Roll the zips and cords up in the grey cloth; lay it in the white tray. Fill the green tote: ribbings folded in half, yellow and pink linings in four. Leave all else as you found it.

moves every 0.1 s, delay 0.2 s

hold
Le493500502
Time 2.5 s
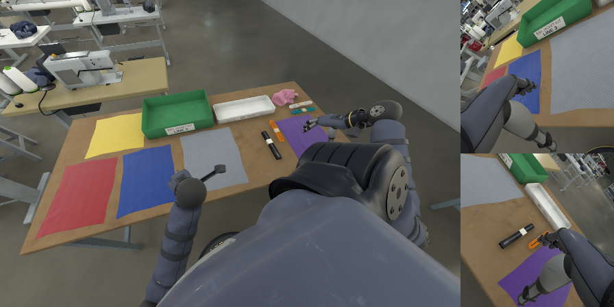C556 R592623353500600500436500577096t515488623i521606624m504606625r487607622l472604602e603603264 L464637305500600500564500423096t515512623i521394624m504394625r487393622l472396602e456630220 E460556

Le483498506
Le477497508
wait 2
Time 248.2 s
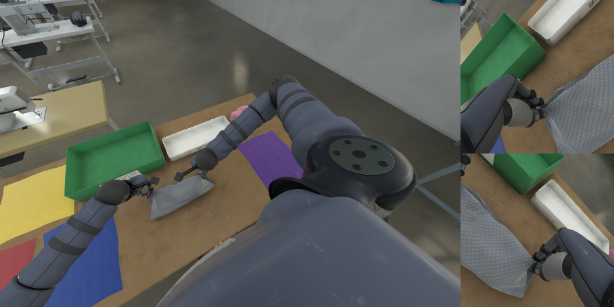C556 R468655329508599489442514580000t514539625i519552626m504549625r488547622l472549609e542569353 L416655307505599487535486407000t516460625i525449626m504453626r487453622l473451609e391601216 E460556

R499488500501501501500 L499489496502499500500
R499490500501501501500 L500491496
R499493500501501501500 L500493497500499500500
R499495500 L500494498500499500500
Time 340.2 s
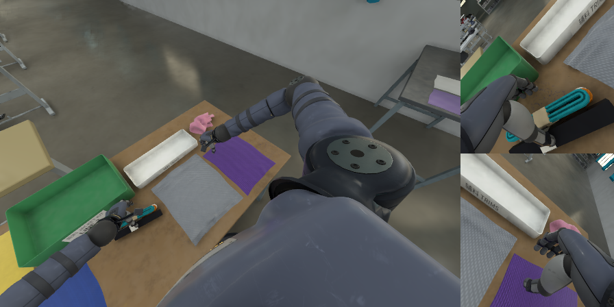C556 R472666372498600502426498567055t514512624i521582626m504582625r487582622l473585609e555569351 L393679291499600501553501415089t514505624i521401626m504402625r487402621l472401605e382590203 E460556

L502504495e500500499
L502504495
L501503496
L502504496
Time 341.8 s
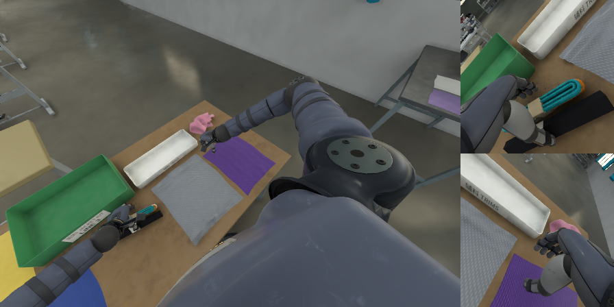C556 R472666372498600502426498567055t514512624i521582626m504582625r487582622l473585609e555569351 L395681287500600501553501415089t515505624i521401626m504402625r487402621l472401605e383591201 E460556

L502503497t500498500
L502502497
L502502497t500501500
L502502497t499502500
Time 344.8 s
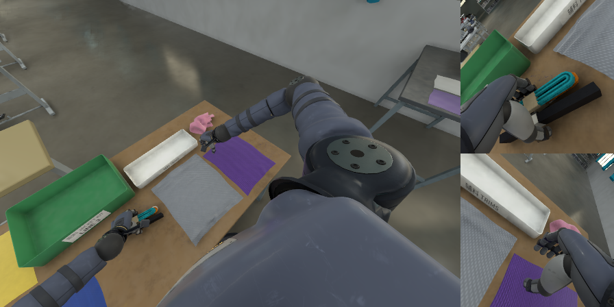C556 R472666372498600502426498567055t514512624i521582626m504582625r487582622l473585609e555569351 L398683282499600501553501415059t515491625i521416626m504417626r487417621l473415609e384593197 E460556

L501500498t501490499i500505499m500503499r500504500l500504500
L501500498t501487498i500507499m500505499
L501500498t500491499i500506499m500505499r500504500l500503500
L502500498t500492499i500505500m500504500r500505500l500504500
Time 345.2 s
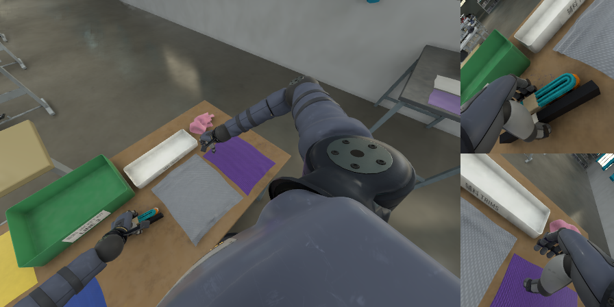C556 R472666372498600502426498567055t514512624i521582626m504582625r487582622l473585609e555569351 L399683281499600501553501415046t516482624i521421625m504421625r487421621l473420609e384593197 E460556

L502500498t500492499i500505500r500504500
Lt500489499i500508500m500506500r500502500l500504500
Lt500489498l500504500
Lt500493499i500506499l500504500
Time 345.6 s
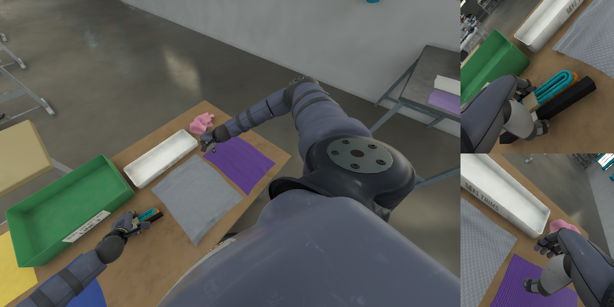C556 R472666372498600502426498567055t514512624i521582626m504582625r487582622l473585609e555569351 L399683281499600501553501415041t516480624i521423625m504423625r487424622l473424609e384593196 E460556

Lt500490498i500506499r500502500l499500500
Lt500488498i500506499l500500499
Lt500486497i500507499m500504499l501500500
Lm500505499r500502500l501501500
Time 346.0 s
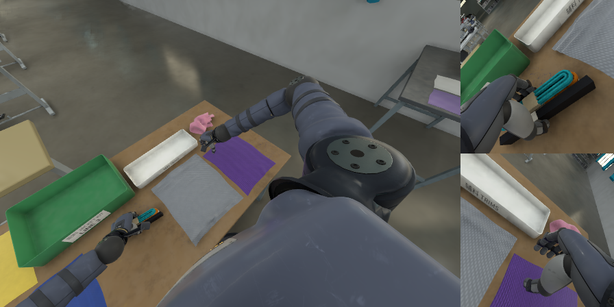C556 R472666372498600502426498567055t514512624i521582626m504582625r487582622l473585609e555569351 L399683281499600501553501415040t516480624i521425625m504425625r487424622l472425609e384593196 E460556

Lt500487498
Ll500501500
Li500507499r501502499
Lt500491498i500505499m500503499
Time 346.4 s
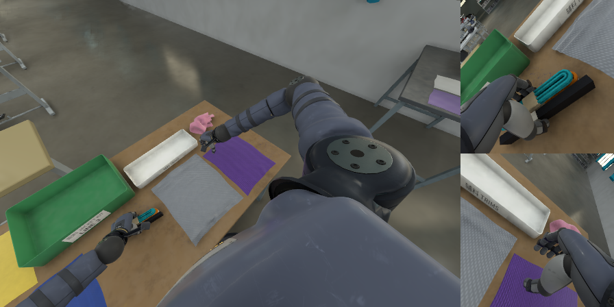C556 R472666372498600502426498567055t514512624i521582626m504582625r487582622l473585609e555569351 L399683281499600501553501415038t516479624i521425625m504426625r487425622l473425609e384593196 E460556

Lt500488498i500506499m500504499
Li500507499r500501500
Lt500487497
hold
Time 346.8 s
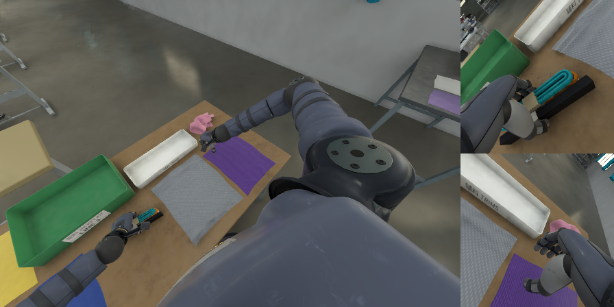C556 R472666372498600502426498567055t514512624i521582626m504582625r487582622l473585609e555569351 L399683281499600501553501415038t516479624i521425625m504426625r488425621l473425609e384593196 E460556

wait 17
Ll499501500
hold
hold
Ll500501500
hold
Ll501501500
hold
hold
hold
hold
hold
Lm501505499
hold
hold
Lm500504499
hold
hold
hold
hold
hold
hold
hold
hold
hold
hold
hold
hold
hold
Lt500491498i500505499
Lt500488498i500506499
Lt500487498i500507499
hold
hold
hold
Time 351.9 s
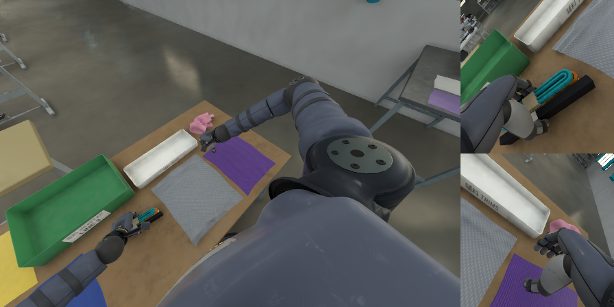C556 R472666372498600502426498567055t514512624i521582626m504582625r487582622l473585609e555569351 L399683281499600501553501415038t516479624i521426625m504426625r488425621l473426609e384593196 E460556

hold
hold
Lt501487497
hold
hold
Li499507499
hold
hold
Li500507499
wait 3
Lt500487497r499501500
hold
hold
Lr500501500
hold
Lm500505498
hold
Lm500505499
Lm500504499
hold
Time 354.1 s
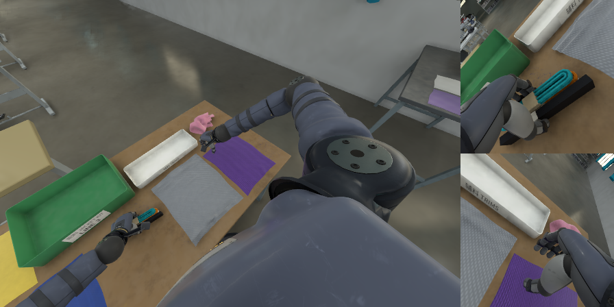C556 R472666372498600502426498567055t514512624i521582626m504582625r487582622l473585609e555569351 L399683281499600501553501415038t516479624i521426625m504427625r487425622l472426609e384593196 E460556

hold
Ll499500500
hold
hold
Ll500501500
hold
Lr501501500
Lt499487498
hold
Lr500501500
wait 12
Lt499491498i500505499
Lt499488497i500506499
Lt500487497i500507499
hold
hold
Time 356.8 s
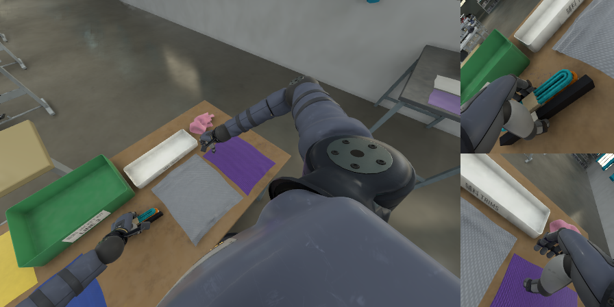C556 R472666372498600502426498567055t514512624i521582626m504582625r487582622l473585609e555569351 L399683281499600501553501415038t516479624i521426625m504427625r487425622l472426609e384593196 E460556

hold
hold
hold
hold
hold
hold
hold
hold
hold
hold
hold
hold
hold
hold
hold
hold
hold
hold
hold
hold
hold
hold
Lt499487497
hold
hold
hold
hold
hold
hold
hold
hold
hold
hold
hold
hold
Lt500487497
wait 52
L500498500l500501500
L500496500
L500494500
L500493500
L500491500e496493500
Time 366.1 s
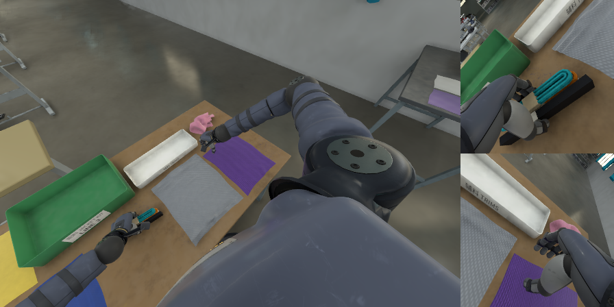C556 R472666372498600502426498567055t514512624i521582626m504582625r487582622l473585609e555569351 L400682280499600501553501415038t516479624i521426625m504427625r487425622l472426609e384592196 E460556

L500490500
L500491500
L500494500
L500495500
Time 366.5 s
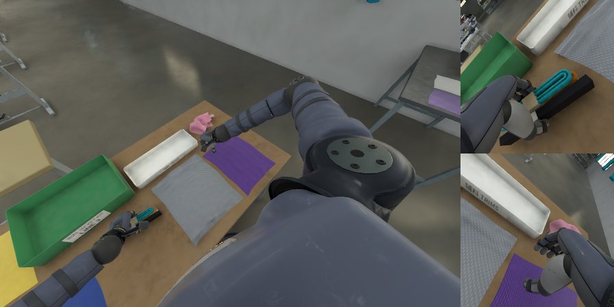C556 R472666372498600502426498567055t514512624i521582626m504582625r487582622l473585609e555569351 L399679280499600501553501415038t516479624i521426625m504427625r487425622l472426609e382590195 E460556

L500496500
hold
hold
L500499500
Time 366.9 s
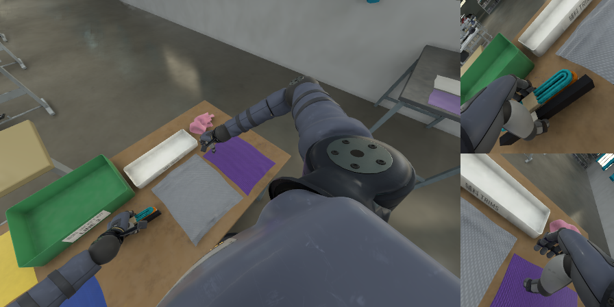C556 R472666372498600502426498567055t514512624i521582626m504582625r487582622l473585609e555569351 L400677280499600501553501415038t516479624i521426625m504427625r487425622l472426609e382589195 E460556

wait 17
Lt501487498
hold
hold
Lt500487497
hold
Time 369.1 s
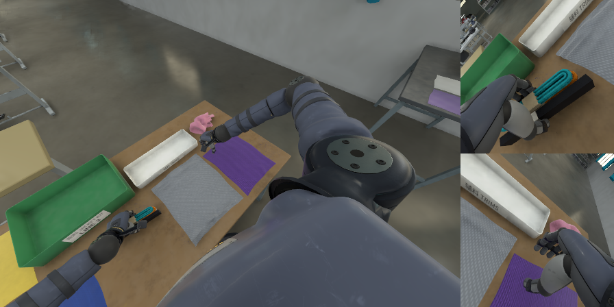C556 R472666372498600502426498567055t514512624i521582626m504582625r487582622l473585609e555569351 L399677281499600501553501415038t516479624i521426625m504427625r487425622l472427609e382589195 E460556

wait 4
Ll501501500
Lt499487497
hold
hold
Ll499500500
hold
hold
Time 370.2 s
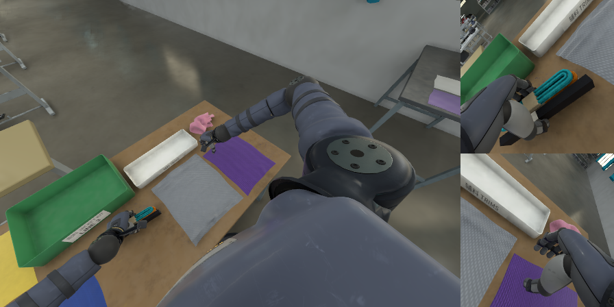C556 R472666372498600502426498567055t514512624i521582626m504582625r487582622l473585609e555569351 L399677281499600501553501415038t516479624i521426625m504427625r487425622l472426609e382589195 E460556

Ll500501500
hold
hold
hold
hold
hold
Ll501501500
hold
hold
Ll500501500
hold
hold
hold
hold
hold
hold
hold
hold
hold
Ll499501500
hold
hold
Ll500501500
hold
Ll501501500
hold
hold
Ll500501500
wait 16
Ll499501500
hold
hold
Ll500501500
hold
Ll501501500
hold
hold
Ll500501500
hold
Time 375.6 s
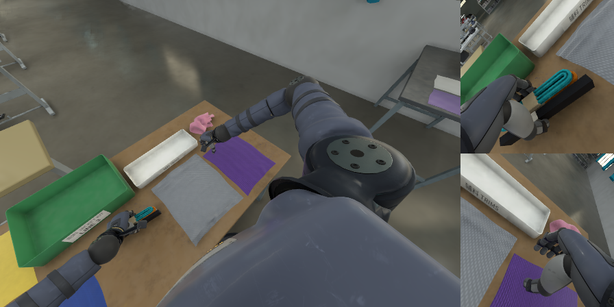C556 R472666372498600502426498567055t514512624i521582626m504582625r487582622l473585609e555569351 L399677281499600501553501415038t516479624i521426625m504427625r487425622l472427609e382589195 E460556

L501500501
L504499502
L507498505
L509497507500499500500
L511497508
L513497510500498500500
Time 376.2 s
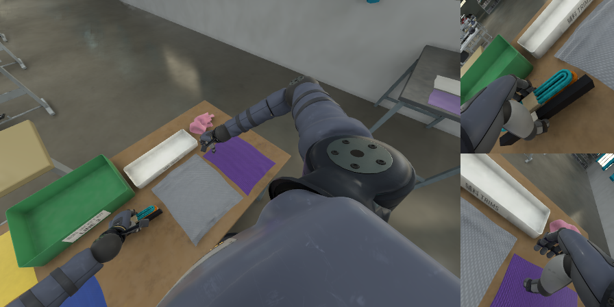C556 R472666372498600502426498567055t514512624i521582626m504582625r487582622l473585609e555569351 L402676282499600501553501415038t516479624i521426625m504427625r487425622l472427609e383591197 E460556

L516496512
L519496514500498500500e504507517
L521497515500498500500e506509520
L523498516500498500500e508511521
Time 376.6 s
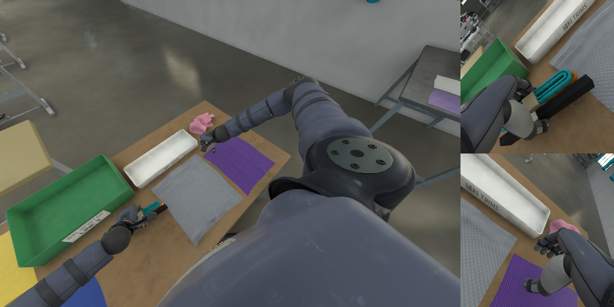C556 R472666372498600502426498567055t514512624i521582626m504582625r487582622l473585609e555569351 L409675287499600501556501417038t516479624i521426625m504427625r487425622l472427609e384594203 E460556

L524499517500498500500e510512521
L524499517500497500500e512512522
L524499516500497500500m501504499e513512521
L524500516500497500500e514512521
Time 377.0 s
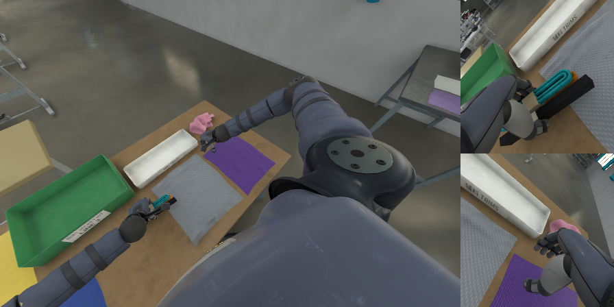C556 R472666372498600502426498567055t514512624i521582626m504582625r487582622l473585609e555569351 L418674294499600501558501419038t516479624i521426625m504427625r487425622l472427609e389599212 E460556

L524500516e515512521
L525499516500498501500e516511521
L524500515500497501500e517511521
L524500516501497500500e517510521
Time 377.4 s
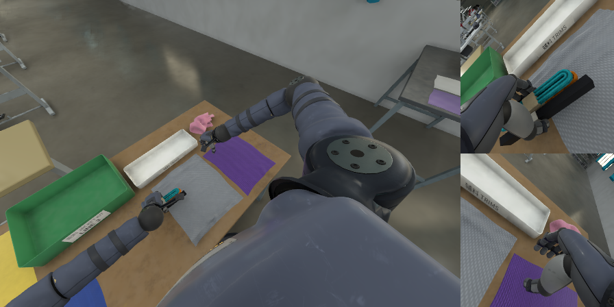C556 R472666372498600502426498567055t514512624i521582626m504582625r487582622l473585609e555569351 L429675301499600501561501421038t516479624i521426625m505427625r487425622l472427609e395604221 E460556

L524500516501497500500e518509521
L525500516500497500500
L524500516t500487497
L524500516500498500500
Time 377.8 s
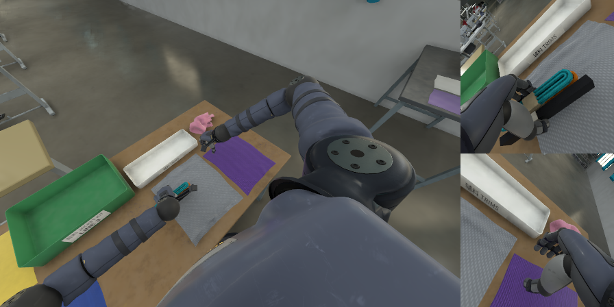C556 R472666372498600502426498567055t514512624i521582626m504582625r487582622l473585609e555569351 L439675308499600501565502424038t516479624i521426625m505427625r487425622l472427609e403608230 E460556

L523501516500498500500
L521502516500498500500e520503519
L518503515500498500500m500504499
L516504514
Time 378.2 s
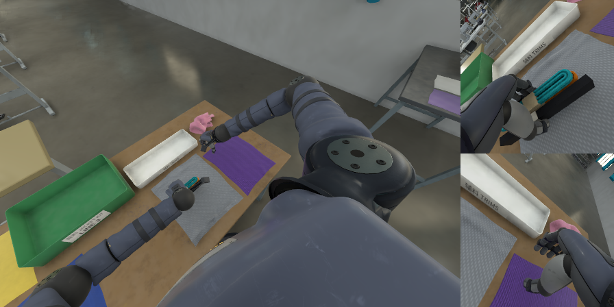C556 R472666372498600502426498567055t514512624i521582626m504582625r487582622l473585609e555569351 L449675315499600501567502426038t516479624i521426625m505427625r487425622l472427609e412610238 E460556

L513507510500499500500
L509509507
L505510504
L502510502
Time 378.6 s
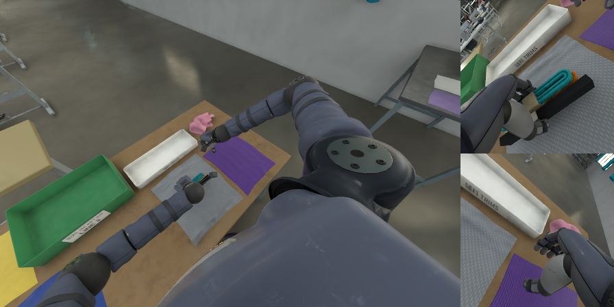C556 R472666372498600502426498567055t514512624i521582626m504582625r487582622l473585609e555569351 L455678320499600501568501427038t516479624i521426625m505427625r487425622l472427609e419612242 E460556

L500508500
L500506499
L500504499
hold
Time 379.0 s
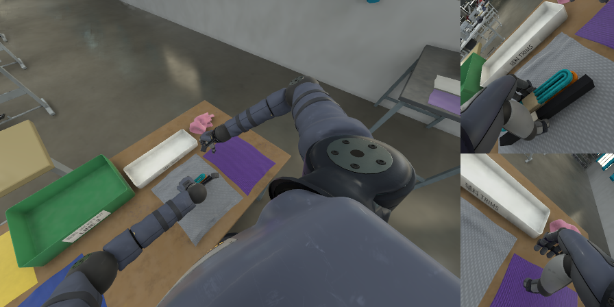C556 R472666372498600502426498567055t514512624i521582626m504582625r487582622l473585609e555569351 L455682320499600501568502427038t516479624i521426625m505427625r487425622l472427609e421613242 E460556

hold
Lt500487498i500508499m499505499r500502500
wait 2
Lt500486497m500505499r500502499
Li500508499r500502499
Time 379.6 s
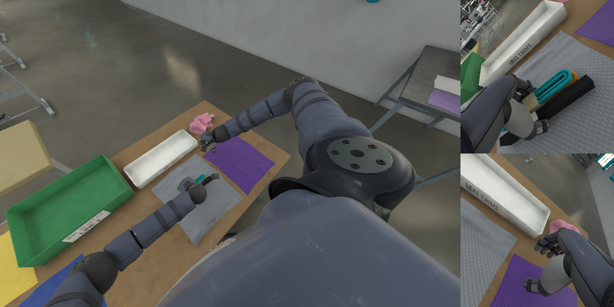C556 R472666372498600502426498567055t514512624i521582626m504582625r487582622l473585609e555569351 L455683320499600501568502427038t516479624i521426625m504427625r487426622l472427609e421613242 E460556

hold
Ll500501500
Lt500485497m500505499
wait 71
Lt500486497
L500500500t500491498i500505499m500503499r501500500l500499500
Lt499499500i500499500m500498500r500497500l500496500
Lt499503500i500497500m500496500r500496500l500495500
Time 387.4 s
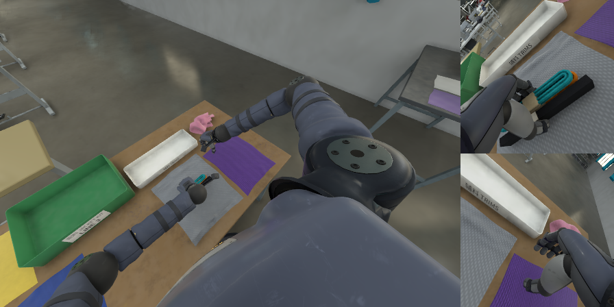C556 R472666372498600502426498567055t514512624i521582626m504582625r487582622l473585609e555569351 L455683320499600501568502427037t516479624i521427625m504428625r487427621l472427609e421613242 E460556

Lt499503500l500495500
Li500498500m501497500
Lt500504500i500497500m500497500r500497500l500496500
Lt500503500i500497500
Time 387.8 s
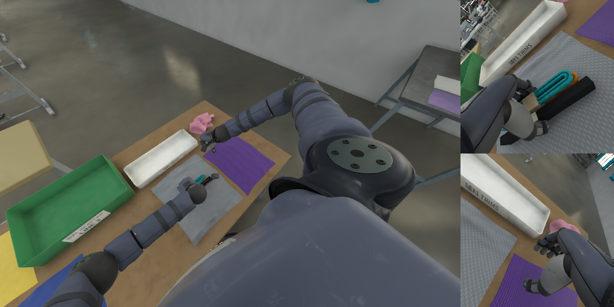C556 R472666372498600502426498567055t514512624i521582626m504582625r487582622l473585609e555569351 L455683320499600501568502427044t515483624i521423625m504424625r487423621l472422609e421613242 E460556

Lt500502500
Li500499500
Lt500502500i500498500m500497500r500498500l500497500
hold
Lt500502500
